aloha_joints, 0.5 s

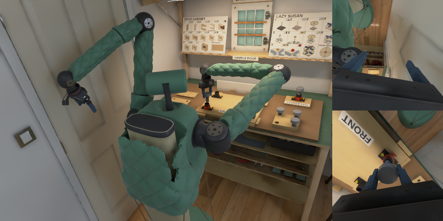R joints 108 24 -99 110 -75 84 -153, 652 59 157, 0 0 -100, -84 55 0, 48. L joints 157 -3 24 135 20 84 13, -119 427 426, 32 12 -94, 6 99 15, 110. Torso joints 575. Base. Camera -765 -585 991, 69 51 -51, 52 -84 -14
[2.747, -0.057, 0.420, 2.349, 0.351, 1.460, 0.221, 1.00, 1.885, 0.423, -1.722, 1.921, -1.310, 1.461, -2.672, 0.44, 0.575, 0.000, 0.000, 0.000]

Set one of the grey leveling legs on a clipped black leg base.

[2.747, -0.056, 0.420, 2.349, 0.351, 1.459, 0.221, 1.00, 1.874, 0.412, -1.724, 1.917, -1.322, 1.452, -2.665, 0.35, 0.575, 0.000, 0.000, 0.000]
